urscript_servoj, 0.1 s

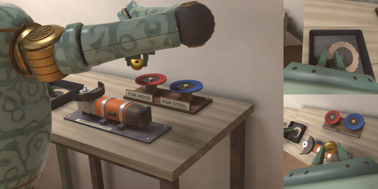R joints 116 61 -108 131 -125 59 -148, 478 -165 212, 48 39 -79, 53 -84 -9, 39. L joints 52 67 -67 114 -153 54 26, 517 301 32, 59 -18 -79, -29 -96 -1, 22. Torso joints 308. Base. Camera -576 -980 645, 74 56 -38, 58 -81 -7
servoj([2.0179, 1.0600, -1.8824, 2.2780, -2.1734, 1.0312, -2.5841]) # right
rq_move(165) # right
servoj([0.9043, 1.1736, -1.1768, 1.9870, -2.6679, 0.9423, 0.4561]) # left
rq_move(204) # left
set_torso([0.308])
set_base([0.000, 0.000, 0.0000])

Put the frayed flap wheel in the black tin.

rq_move(189) # right
servoj([0.8918, 1.1667, -1.1777, 1.9788, -2.6797, 0.9319, 0.4653]) # left
rq_move(255) # left
